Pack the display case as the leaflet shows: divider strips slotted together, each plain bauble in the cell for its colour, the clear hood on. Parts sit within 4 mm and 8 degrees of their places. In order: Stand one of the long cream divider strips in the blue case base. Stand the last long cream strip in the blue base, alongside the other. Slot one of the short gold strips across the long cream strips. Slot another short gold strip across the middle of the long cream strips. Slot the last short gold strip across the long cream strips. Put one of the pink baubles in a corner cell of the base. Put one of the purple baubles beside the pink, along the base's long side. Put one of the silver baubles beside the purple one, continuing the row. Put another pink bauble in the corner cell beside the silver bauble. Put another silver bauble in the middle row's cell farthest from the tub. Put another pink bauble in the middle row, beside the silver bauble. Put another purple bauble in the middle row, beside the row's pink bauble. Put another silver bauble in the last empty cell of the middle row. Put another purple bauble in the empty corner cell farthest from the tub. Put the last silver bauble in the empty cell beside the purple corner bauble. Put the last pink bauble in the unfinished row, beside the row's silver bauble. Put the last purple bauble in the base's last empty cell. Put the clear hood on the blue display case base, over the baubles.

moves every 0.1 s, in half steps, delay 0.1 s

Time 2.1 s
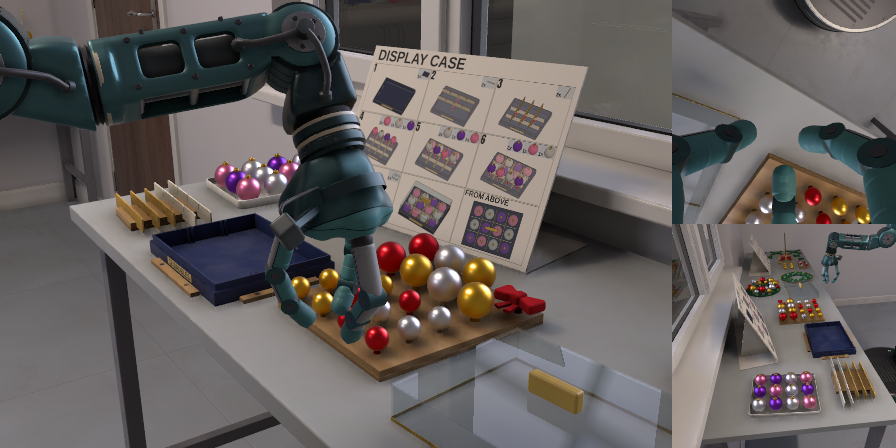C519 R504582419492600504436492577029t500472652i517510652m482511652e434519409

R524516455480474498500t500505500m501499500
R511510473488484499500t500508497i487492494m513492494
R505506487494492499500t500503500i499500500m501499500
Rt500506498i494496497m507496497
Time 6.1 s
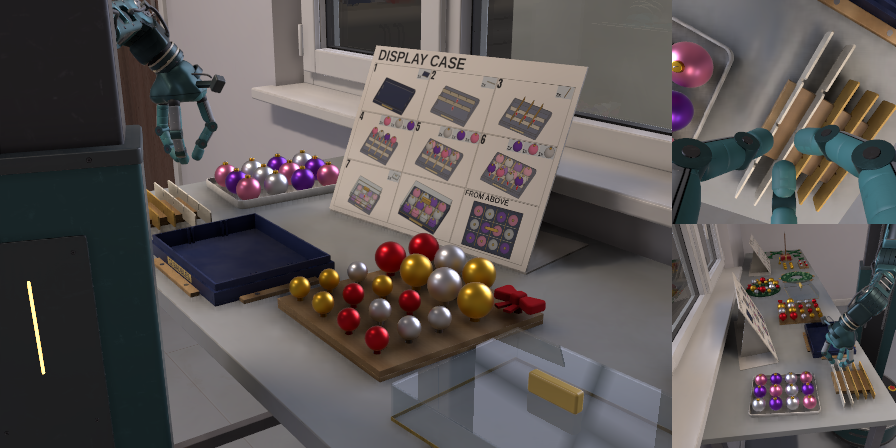C519 R435585594505599491413500451019t500482652i516509652m485509652e415518525

R502498498
hold
hold
hold
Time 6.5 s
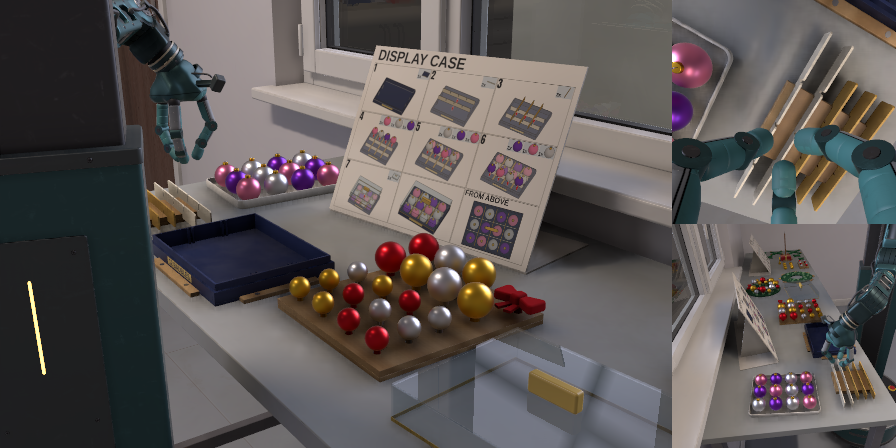C519 R435584594505599491413500451019t500482652i516509652m485509652e415518525

hold
hold
R500514500 B500500500
R498530500
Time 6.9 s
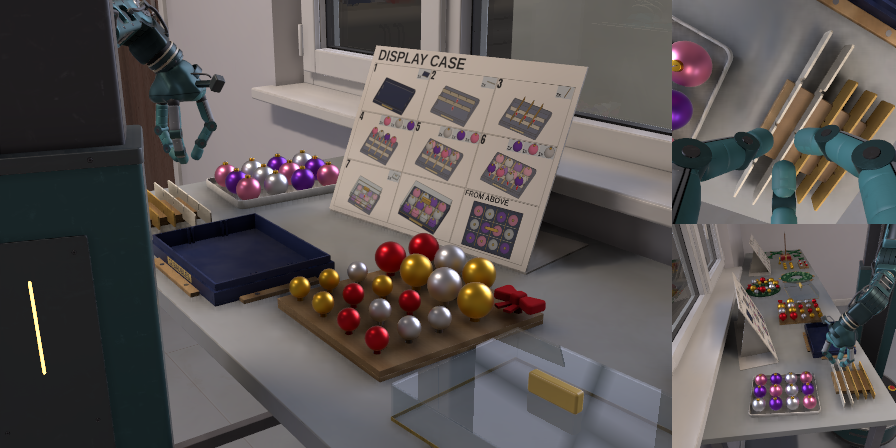C519 R435586594505599491413500451019t500482652i516509652m485509652e415518525

R494546503
R494558505
R496560504
R496554502
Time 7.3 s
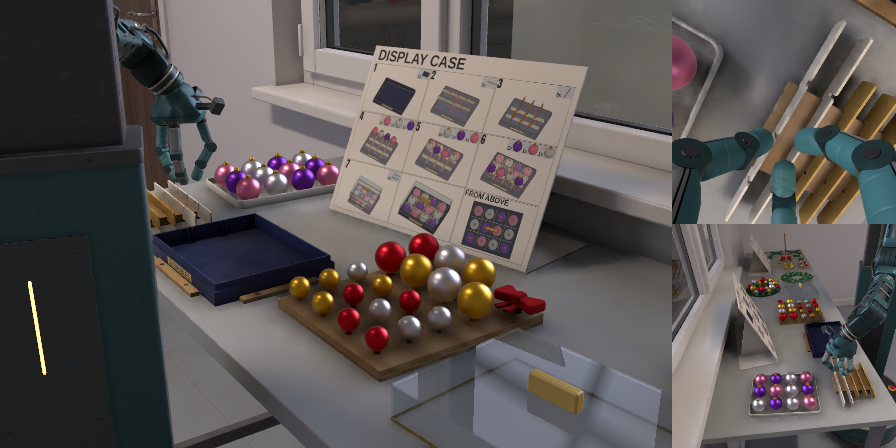C519 R434597594505599491413500451019t500482652i516509652m485509652e415516530

R498542498
R500528498
R500514498
hold
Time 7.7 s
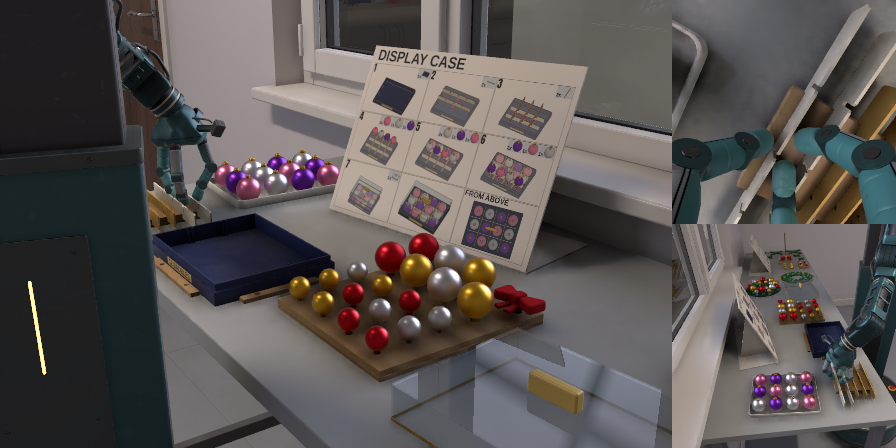C519 R434604594505599491413500451019t500482652i516509652m485509652e415514534

hold
hold
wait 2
Rt500504500i496498500m504498500
hold
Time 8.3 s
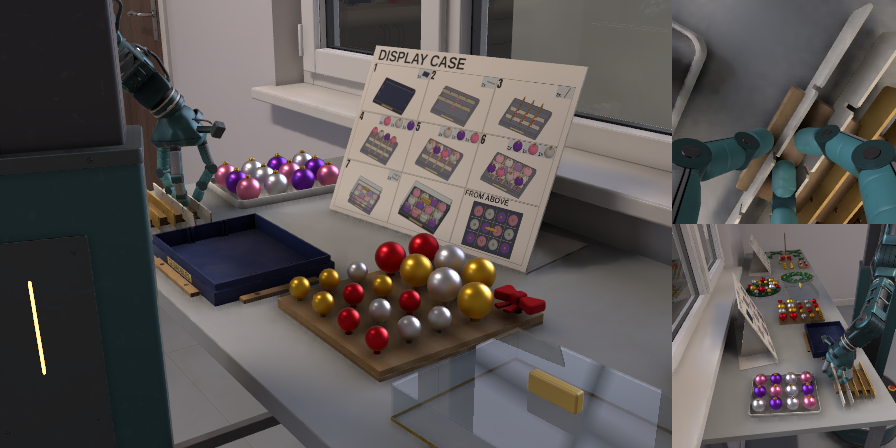C519 R434604594505599491413500451019t500482652i515509652m485509652e415514533

Rt500504500i496497500
Rt500504500i495497500m504498500
Rt500504500m504498500
Rt500504500i495497500m504498500
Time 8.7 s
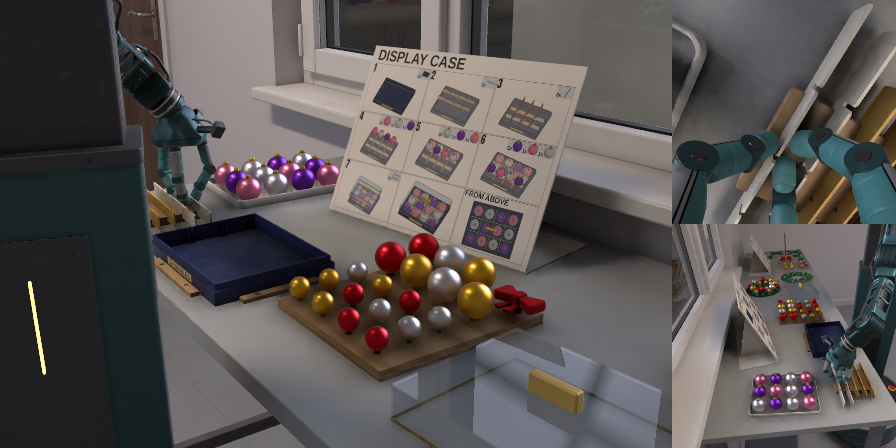C519 R434604594505599491413500451008t500487652i510506653m490506652e415514533

Rt500499500i495497500m504498500
Rt500499500i495497499m505497500
Rt500502499i498499498m501499499
Rt500515493i484490488m515491489
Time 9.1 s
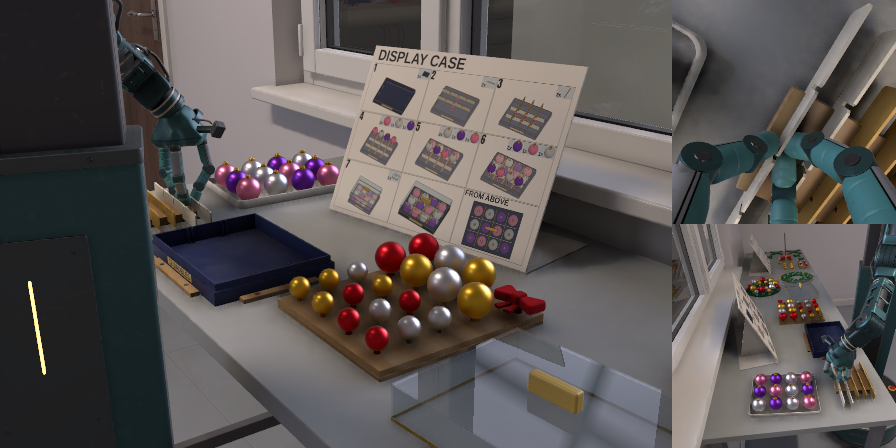C519 R434604594505599491413500451003t500487653i507504654m493504653e415514533

Rt500526484i470483474m528484475
Rt500532477i463479462m536479463
R500490500i464479463m535480464
R500474500m534480465
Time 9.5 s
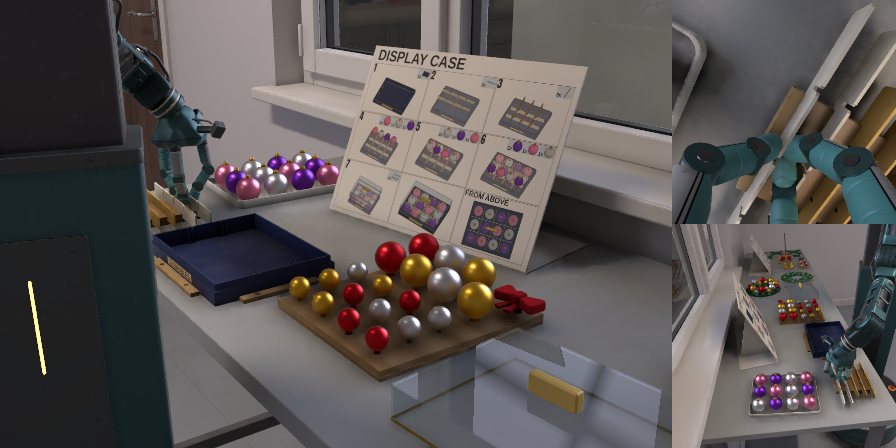C519 R434604594505599491413500451000t500490651i505503651m495503651e415514533

R502456498
R503438494
R514436477498498500500
R529452449
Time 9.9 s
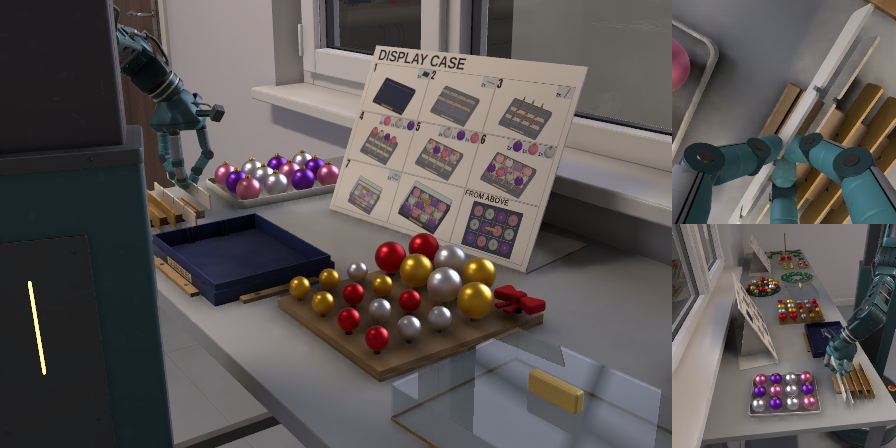C519 R435593593505600492413500451000t500490651i505503651m495503651e415518524

R547472423498498498500
R559490404498496498500
R562500393496496498500
R564502391
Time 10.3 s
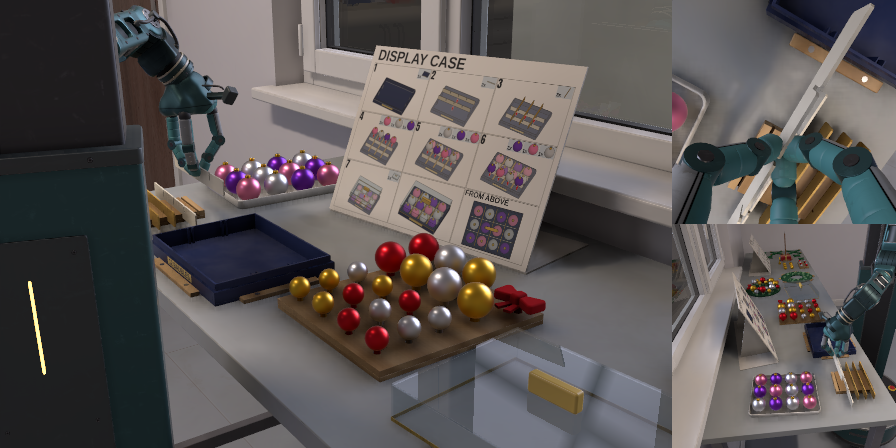C519 R445588576506599490414500449000t500490651i505503651m495503651e417524505

R564502393498498498500
R562502395498496498500
R560500396496496498500
R558500400
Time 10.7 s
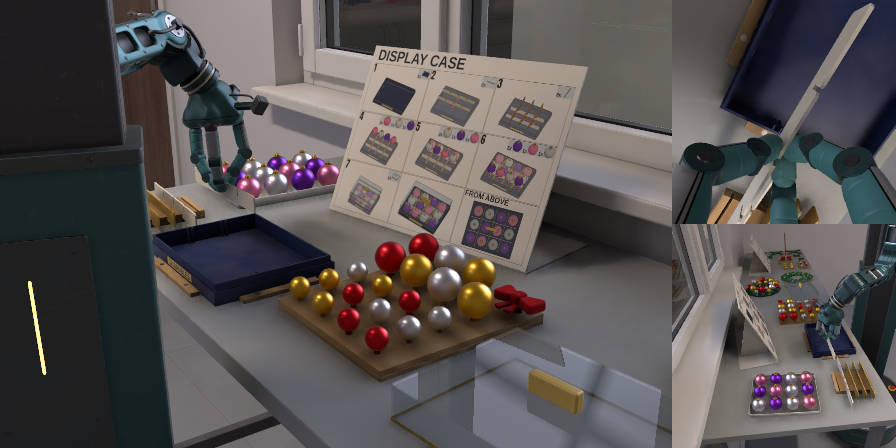C519 R459588553507599489415500447000t500491651i505503651m495503651e414526488

R550508415498498498500
R538518438498498496500
R524528461498498496500
R510536483
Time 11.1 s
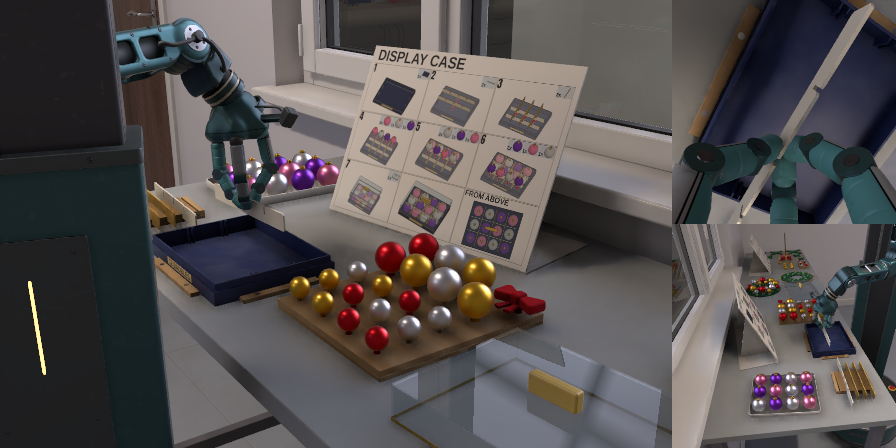C519 R469590536508599488416500446000t500491651i505503651m495503651e409525483

R502530496
R500514500
hold
hold
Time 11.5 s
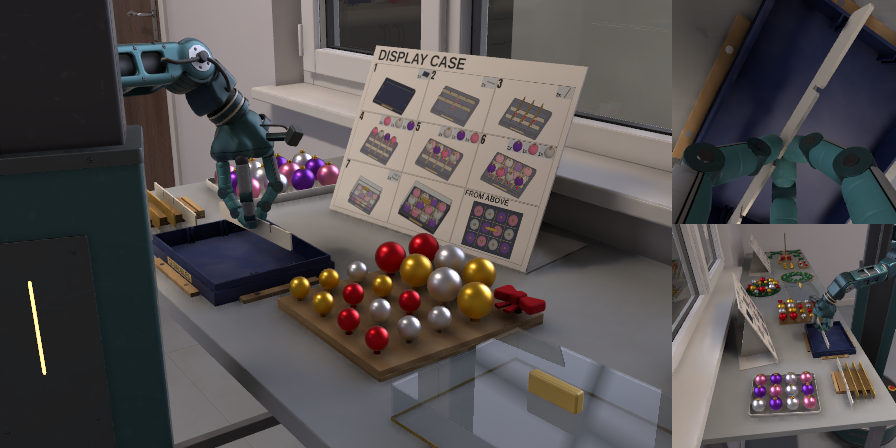C519 R470595535509599487416500445000t500491651i505503651m495503651e409525483

R502506496498502502500
R505512493498502504500
R504514498
R500514500
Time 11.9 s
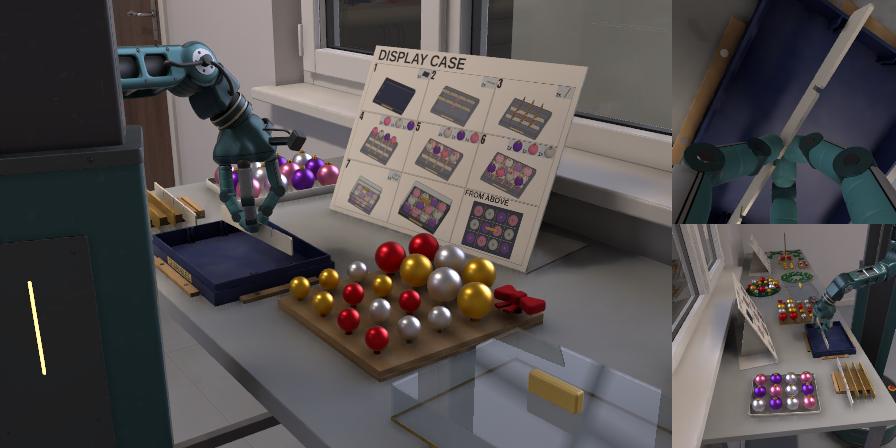C519 R471597534507599486416498446000t500491651i505503651m495503651e410525484

R500510502
R498504502500502500500
hold
R498502502
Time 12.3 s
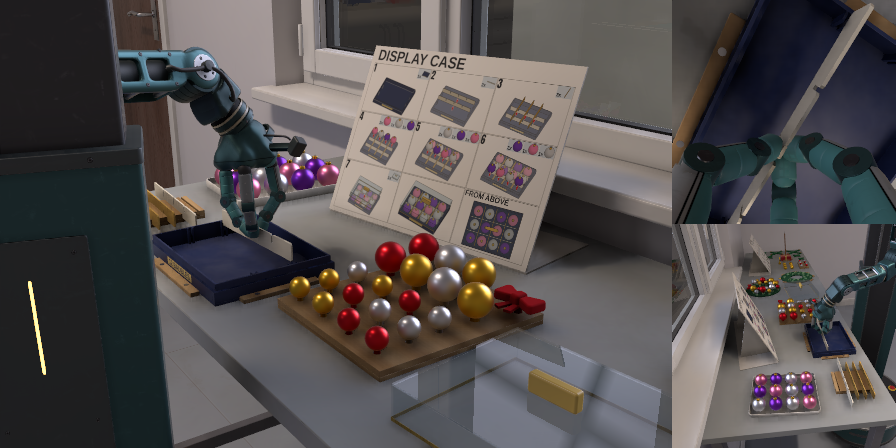C519 R471599535507599486415498447000t500491651i505503651m495503651e410525485

R498504502502500502500
R500506500504500504500
R502508498506500503500
R502510498506500503500
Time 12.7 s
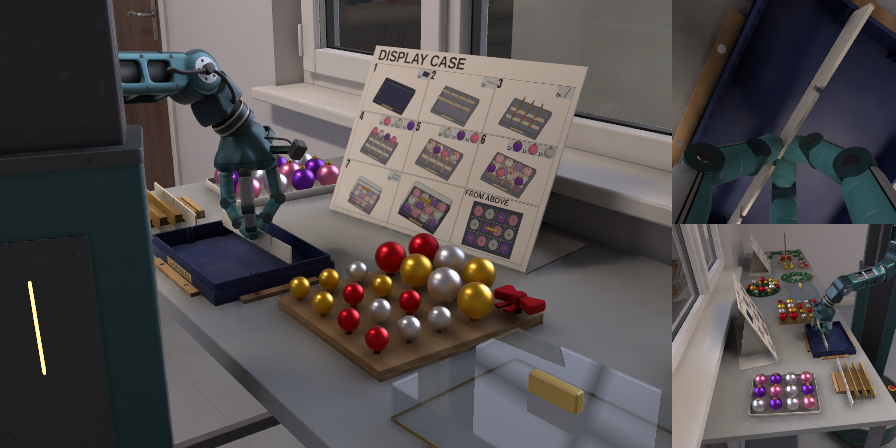C519 R471600535505599489415498447000t500491651i505503651m495503651e410525485

R500514498
R500518498
R502516498
R502514500
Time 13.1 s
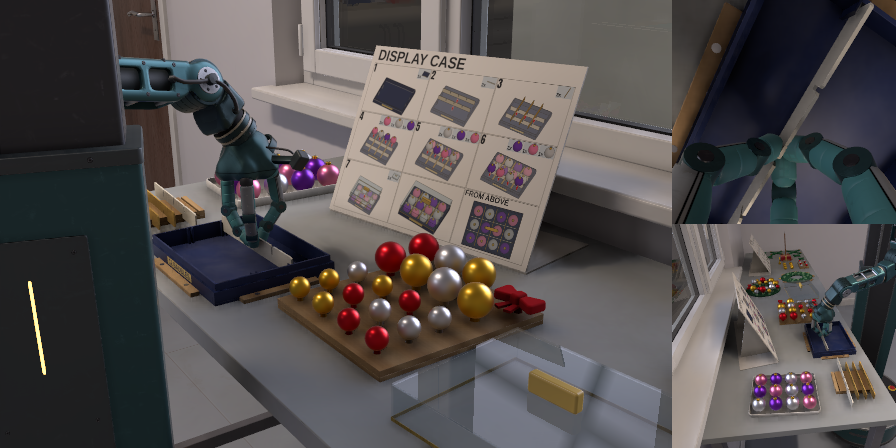C519 R471603534504599490415498447000t500491651i505503651m495503651e410525485

R500510500
R500508500
hold
hold
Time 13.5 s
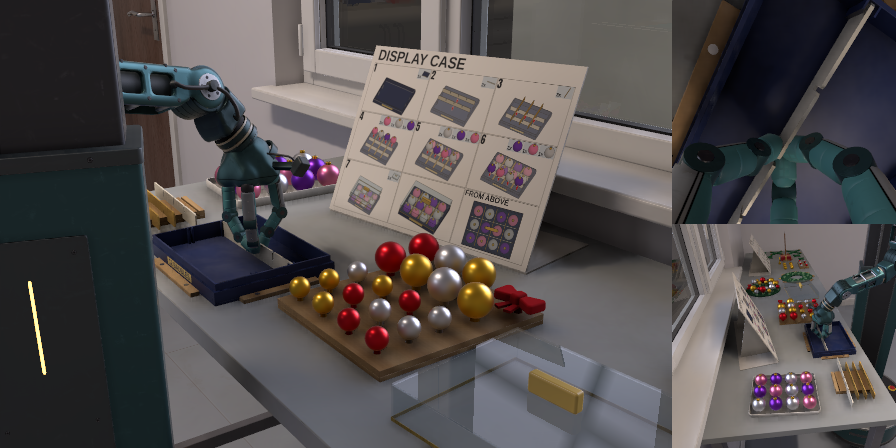C519 R471605534504599490415498447000t500491651i505503651m495503651e411525486

Rt500523485i471483475m528484476
Rt500508495i489494493m510494493
Rt500499500i501500500m499500500
Rt500499500
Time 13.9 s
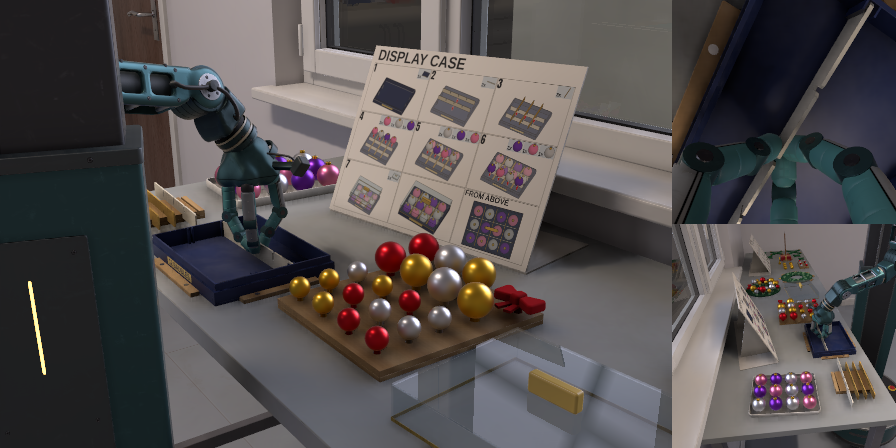C519 R471605534504599490415498447001t500488652i506504652m493504651e411525486

Rt500499500i501501500m499501500
Rt500499500i501501500m499501500
Rt500498499i502501499m498501499
R500498500
R500484500t500495500i508504500m493504500
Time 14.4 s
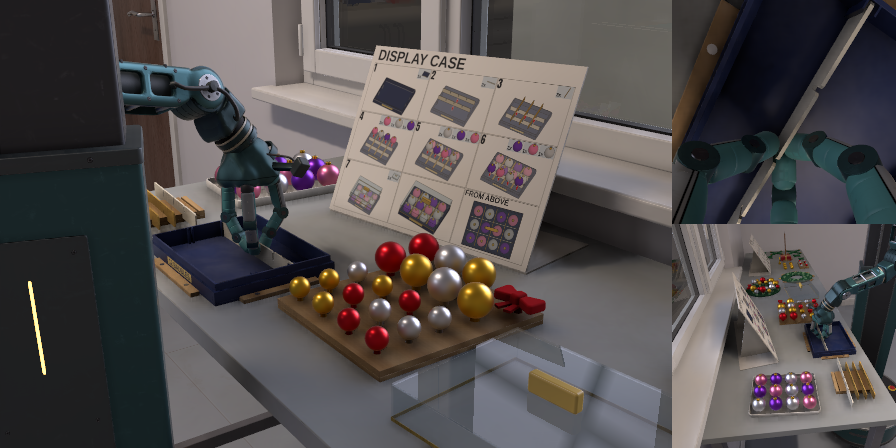C519 R471605534504599490415498447005t500486651i508505651m492505651e410526486

R498466500m493504501
R496446504t500498501
R489436513t500500501i502501501m498501501
R472450537502500500500
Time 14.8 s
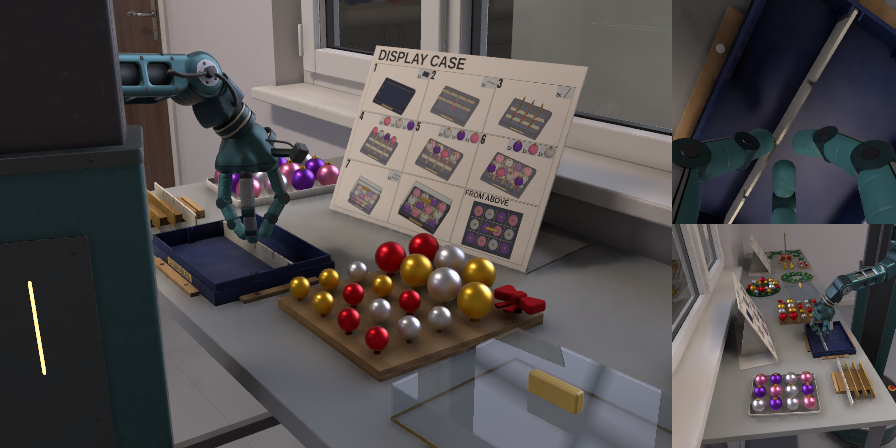C519 R470596535504599491415498447018t500482652i515509652m485509652e409525484

R454470563504502502500m500500501
R442486584504502502500
R433496595504502502500
R429500597504502504500
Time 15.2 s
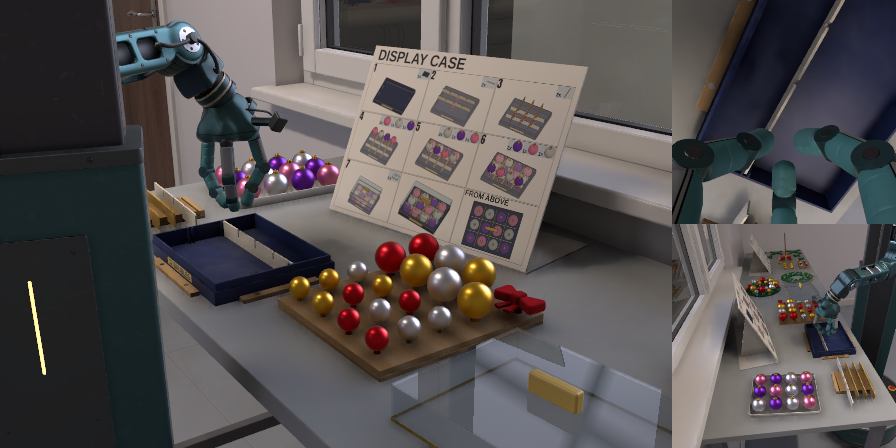C519 R459590550504600493415500447018t500483653i515509652m485509653e413526487

R429500597504502504500
R427500600506502503500
R427500598506504503500
R431500593504504504500
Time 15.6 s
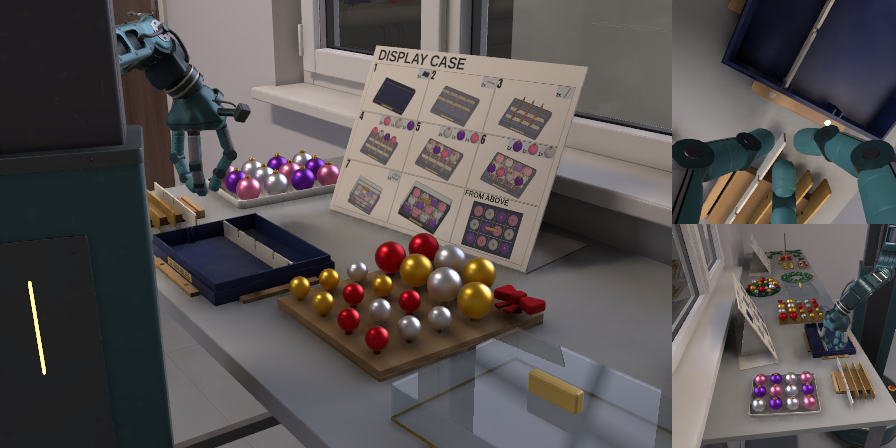C519 R443590571502600497414500449018t500483653i515509652m485509653e416525501

R434500589504502504500
R449504571
R463508552504500502500
R479518530
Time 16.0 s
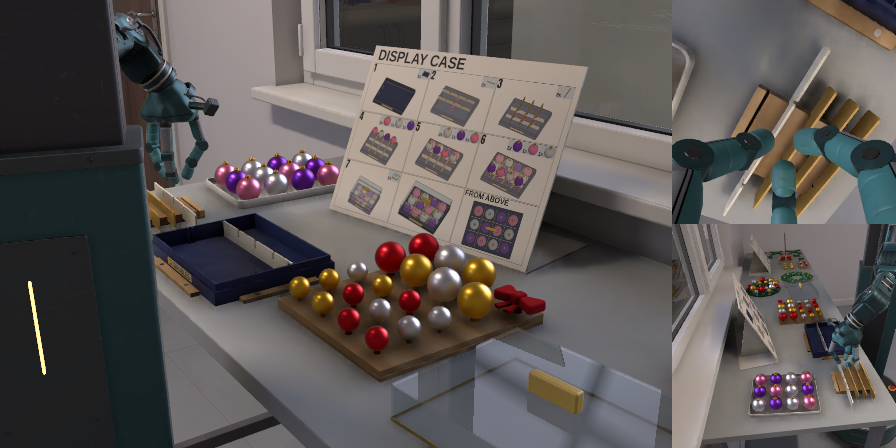C519 R430591588501600499413500450018t500483653i515509652m485509653e414522516

R491526511
R498520502
hold
hold
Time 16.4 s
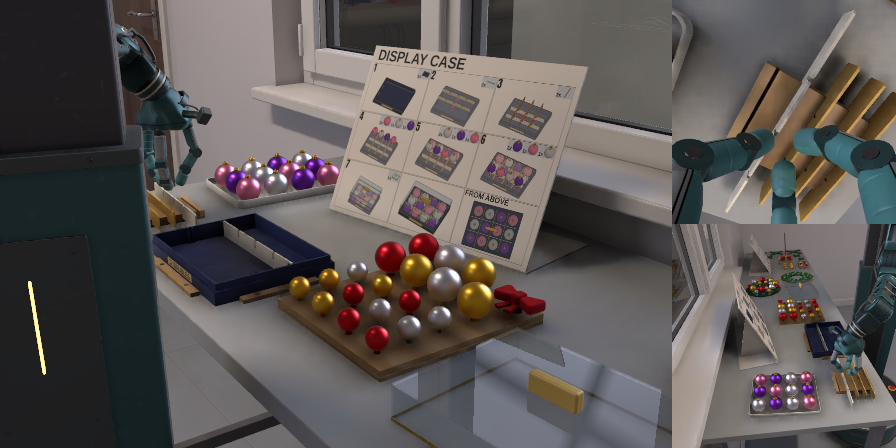C519 R428595591500600500413500450018t500483653i515509652m485509653e414521518

hold
R500518500
R500536500500502502500
R500540500
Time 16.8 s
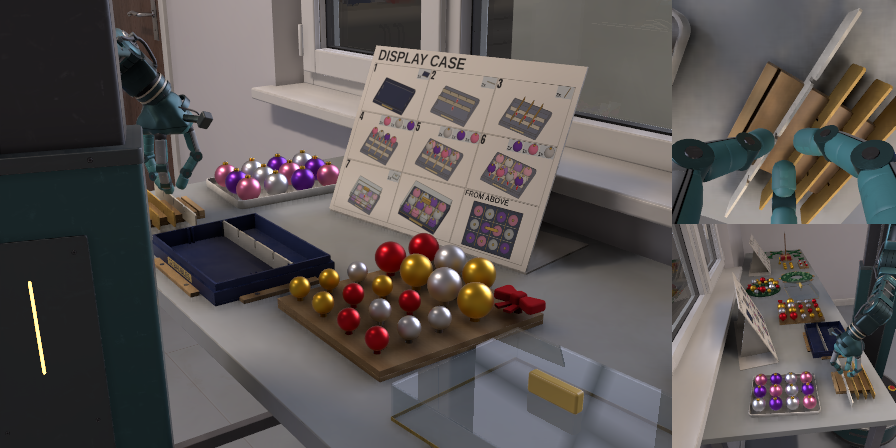C519 R428599591500600500413500451018t500483653i515509652m485509653e414520520

R500534500500500500500
R500520500
hold
hold
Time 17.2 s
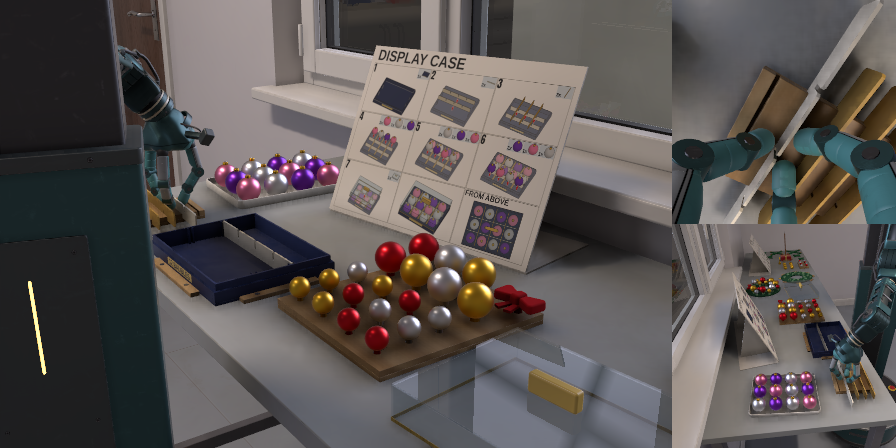C519 R428604591500600500413500451018t500483653i515509652m485509653e414519522

hold
Rt500503500i498499500m503498500
Rt500505500i496498500m505497500
Rt500505500i496498500
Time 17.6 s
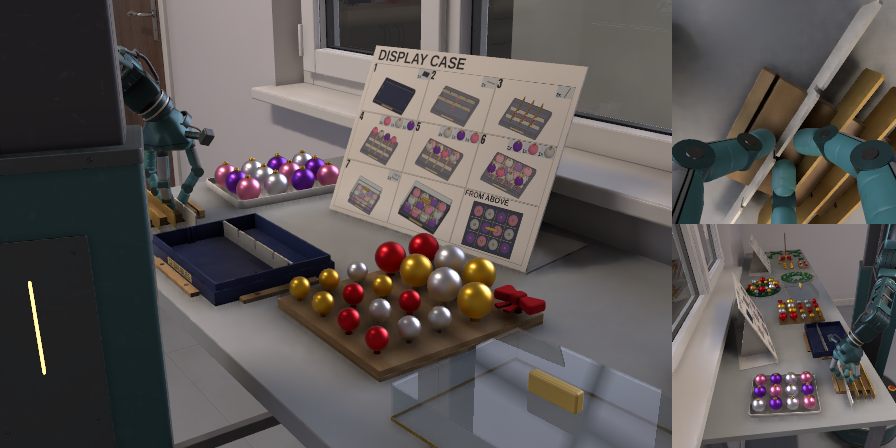C519 R428604591500600500413500451014t500485653i514508653m487508653e414519522

Rt500505500i496497500m505497500
Rt500505500i496497500m505497500
Rt500503500i495497500m505497500
Rt500500499i495497499m506497499
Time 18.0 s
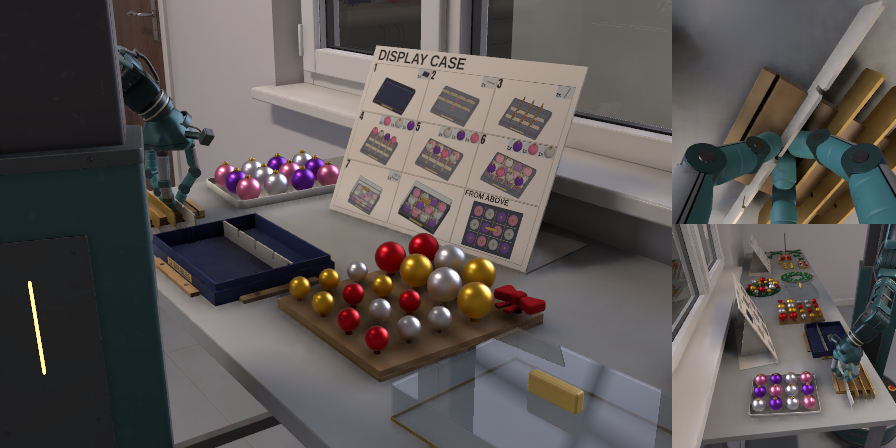C519 R428604591500600500413500451005t500489653i510506653m491505654e414519522

Ri494497499m503498499
Rt500515492i485491490m516491489
Rt500528484i473484477m529483475
R500498500t500535476i465479464m538478461
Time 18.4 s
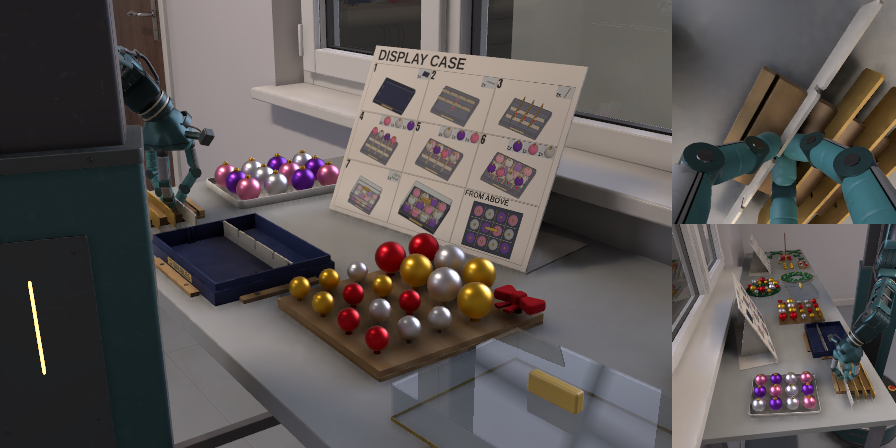C519 R428604591500600500413500451000t500490652i506503652m494503652e414519522

R500482500
R500464500i466480465
R502444496t500532477m536479463
R507434485
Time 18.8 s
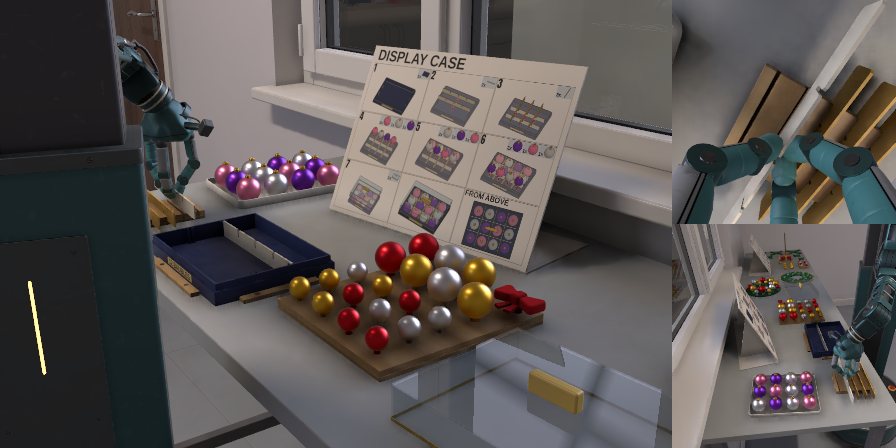C519 R428597591500600500413500451000t500491652i505503651m495503652e414521518

R520444458i466480464
R533464428498498500500
R543482403496498498500
R549496389496498498500
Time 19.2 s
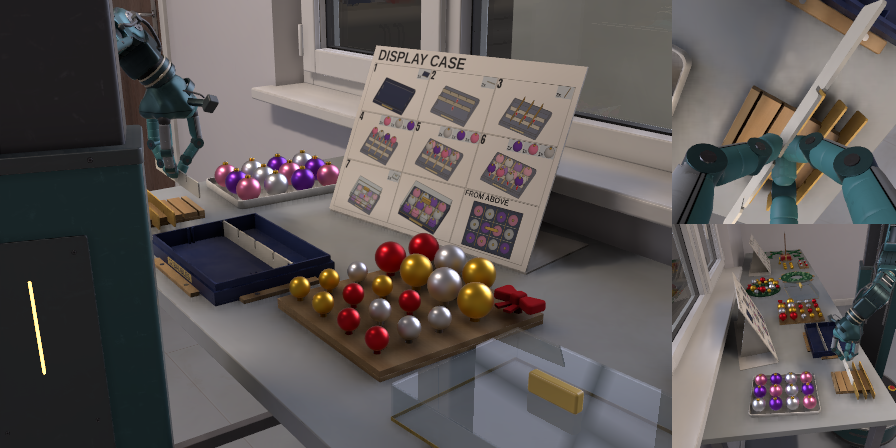C519 R435588577500600499413500450000t500491652i505503651m495503652e415525503

R553502384498496498500
R553502384498496498500
R551500386
R551500386496498498500
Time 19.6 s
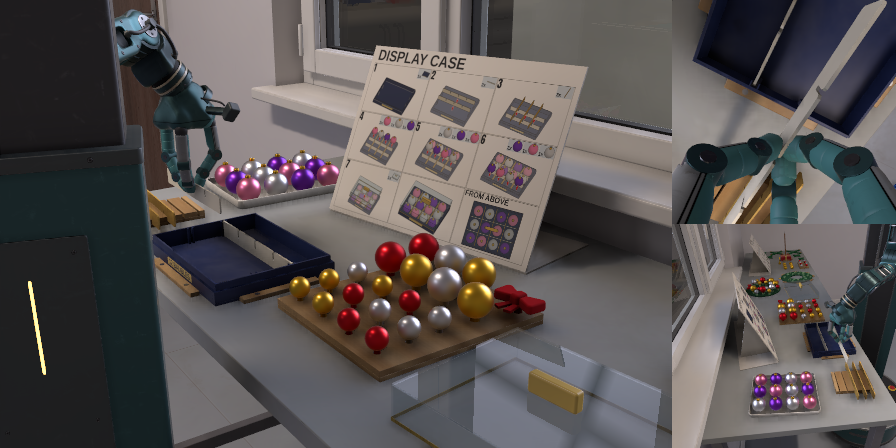C519 R447588552501600498415500448000t500491652i505503651m495503652e412525481

R547502391496496498500
R544504397
R536512418498498496500
R527522443
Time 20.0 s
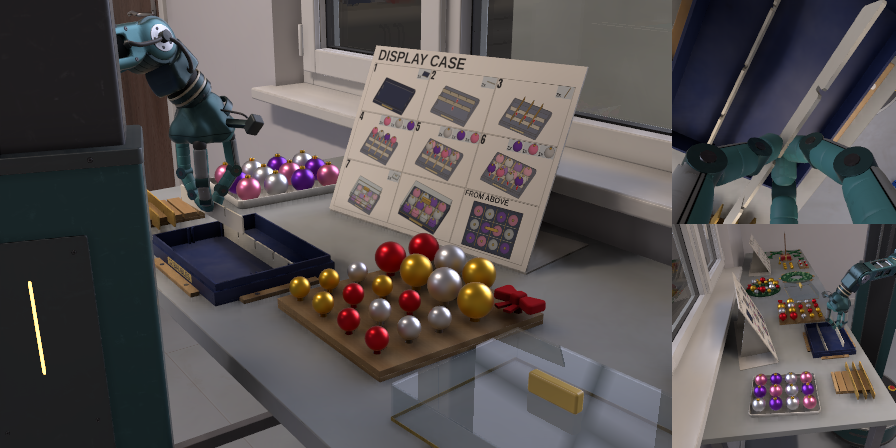C519 R456589530502600497416500446000t500491652i505503651m495503652e400523472

R515532468
R507536487
R502524498
hold
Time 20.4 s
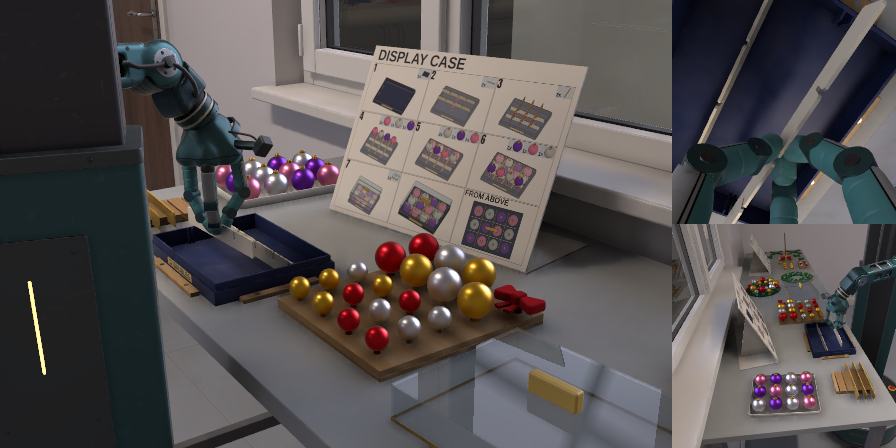C519 R458595526502600496416500446000t500491652i505503651m495503652e398522473

hold
hold
R500506500500500502500
R502512500
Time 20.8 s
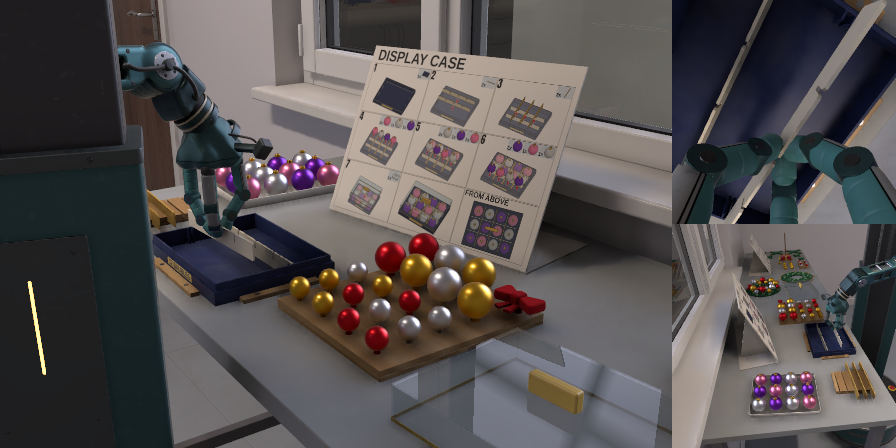C519 R458596526502600496416500446000t500491652i505503651m495503652e398522473

R502514500500500502500
R500512500
R498508502
R498506504
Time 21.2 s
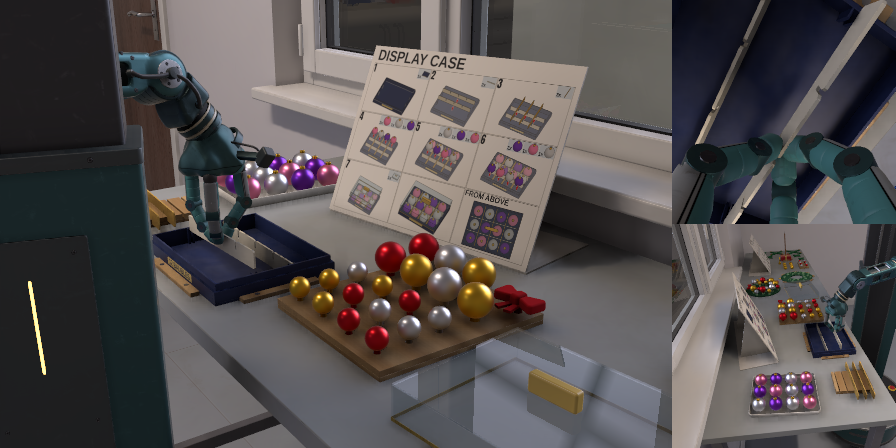C519 R459598526501600496416499446000t500491652i505503651m495503652e399523474

R498502504
R498500502
R500502500502500502500
R500506500504500504500
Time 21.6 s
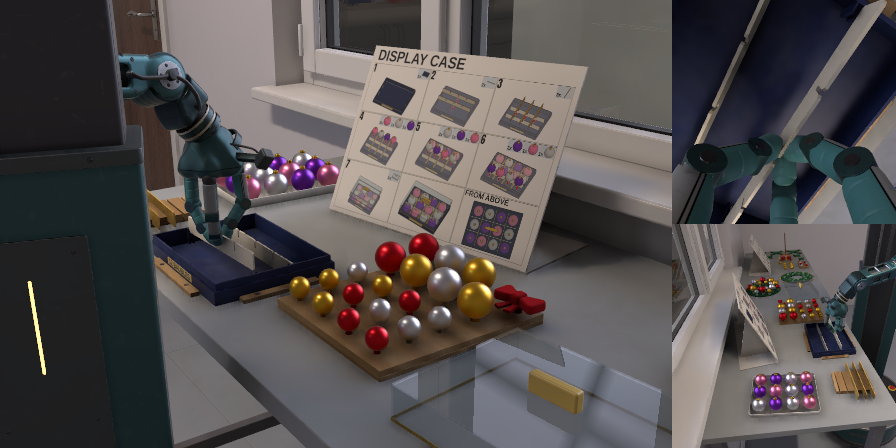C519 R458599527501600497416499446000t500491652i505503651m495503652e399523474

R500508498506500503500
R502510498506500503500
R502514498504500502500
R502518498
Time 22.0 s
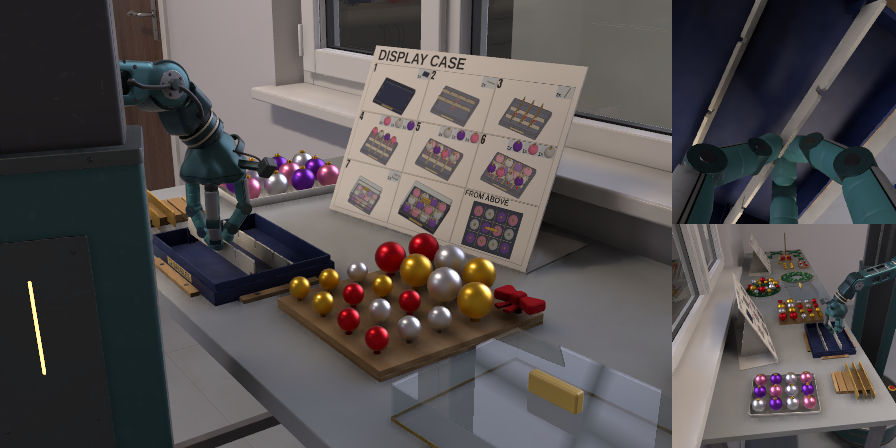C519 R458601527499600501416499446000t500491652i505503651m495503652e398523475

R500518498
R500514500
R500510500
R500506500
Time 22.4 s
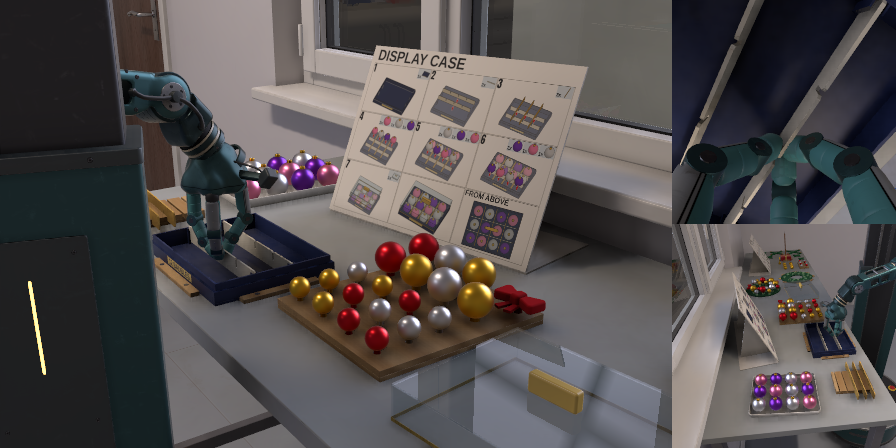C519 R458604527499600501416499446000t500491652i505503651m495503652e398523476

R500504500
hold
hold
Rt500518490i480489485m521488484
Rt500499500i499500500m501500500
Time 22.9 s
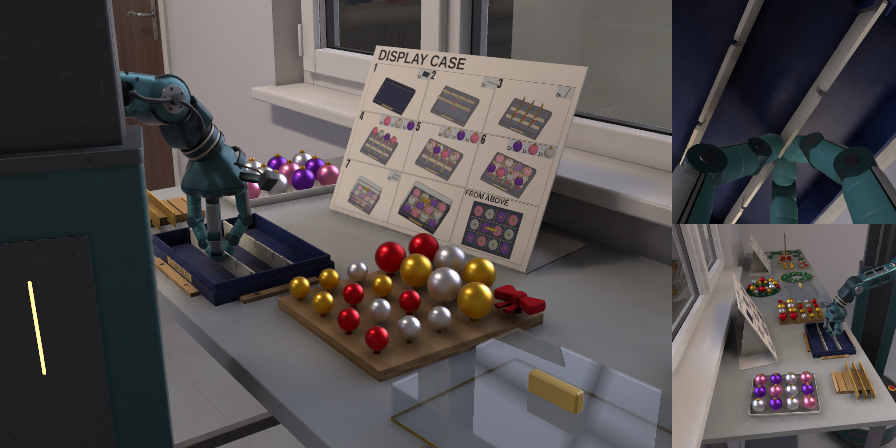C519 R459605527499600501416500446000t500491652i505503651m495503652e399523476

Ri501500500m499500500
Rt500499500i501501500m499501500
Rt500499499i501501499m499501499
Rt500498499i502501499m498501499
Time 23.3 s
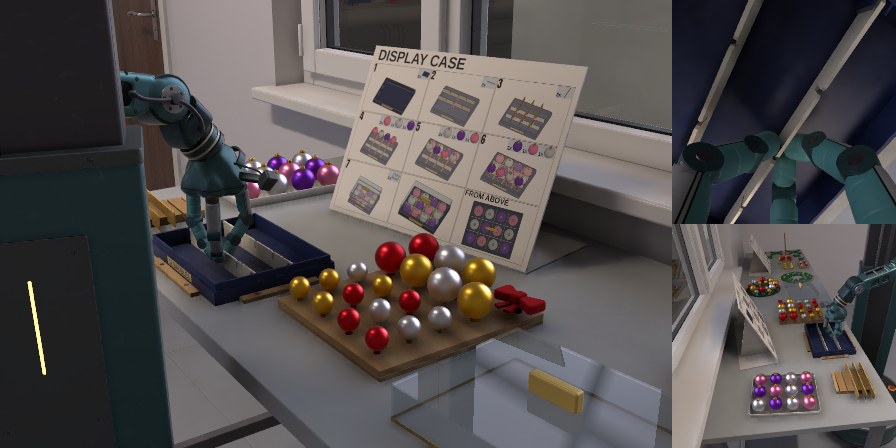C519 R458605526499600501416499446003t500487653i508504652m493504652e399523476

Rt500496500i505503500m494503500
Rt500496500i506503501m493504500
R500496500
R500482500t500498500i504502501m496502501
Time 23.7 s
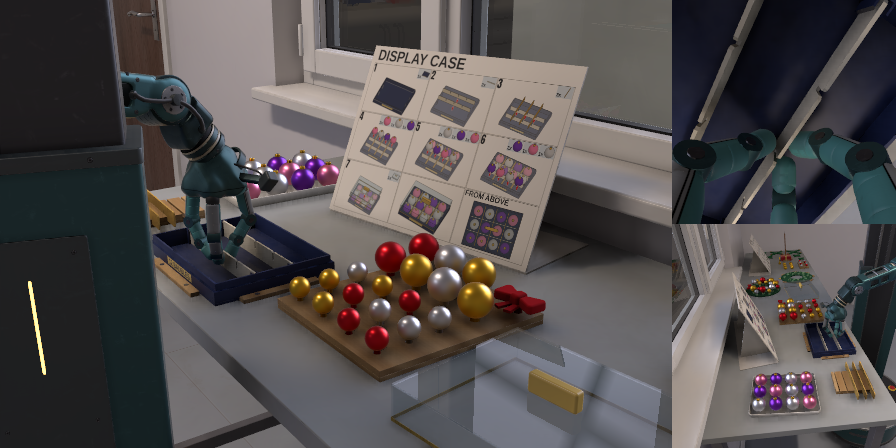C519 R459605527499600501416499446015t500483652i513507652m487508652e399523476

R498466500
R497448506
R492436517
R476448543
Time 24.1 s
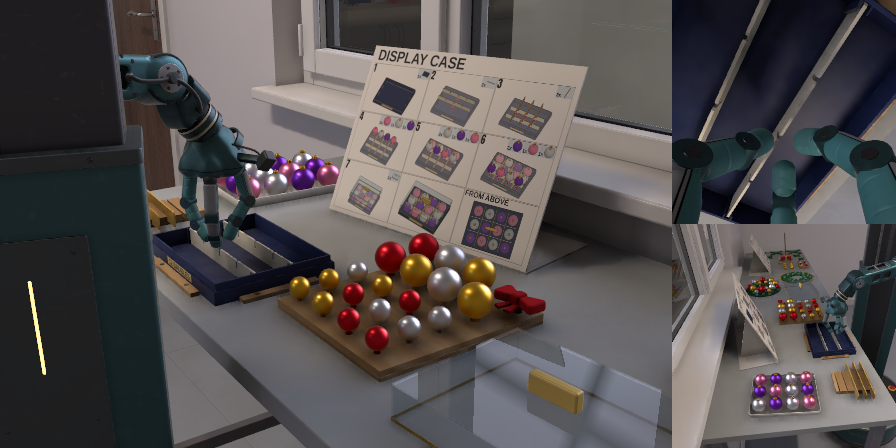C519 R458594528499600501416500446019t500482653i515509653m485509653e397522473

R459472570500502500500
R449488593
R442496604500504500500
R438500609
